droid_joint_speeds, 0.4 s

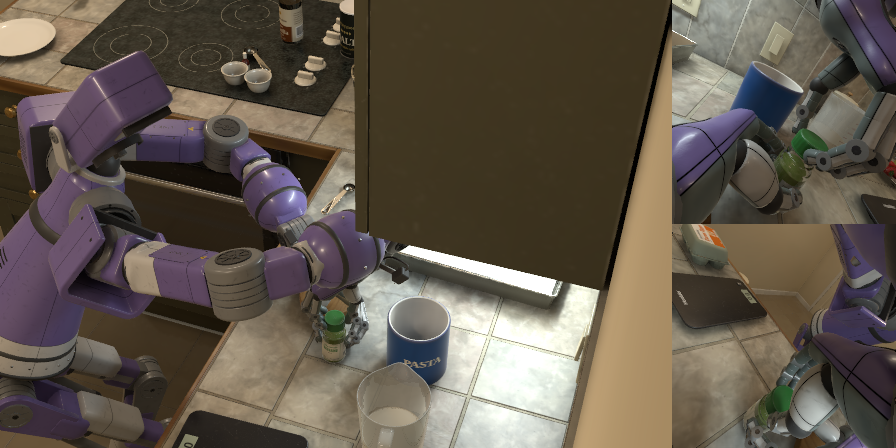R joints 167 59 -141 84 132 -115 -148, 397 -396 106, 0 1 -100, -96 27 1, 32, tips 14 21 125, 21 67 126, 4 69 125, -13 62 121. L joints 113 -11 -98 74 -100 12 -102, 401 -388 50, -52 -73 -43, -82 58 0, 36, tips 16 -21 124, 21 -72 126, 4 -72 125, -13 -69 121. Torso joints 363. Camera -63 -1474 1370, 30 69 -66, 91 -41 -2

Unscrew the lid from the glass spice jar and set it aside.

[0.06, -0.08, -0.08, 0.05, -0.07, 0.00, -0.27, 0.83, 0.004, 0.002, 0.000, 0.000, 0.002, 0.002, 0.000, 0.000, 0.000, 0.000, 0.000, 0.000, -0.02, -0.01, 0.03, -0.02, 0.09, 0.02, -0.13, 0.78, 0.000, 0.000, 0.000, 0.000, 0.000, 0.000, 0.000, 0.000, 0.000, 0.000, 0.000, 0.000, -0.001]
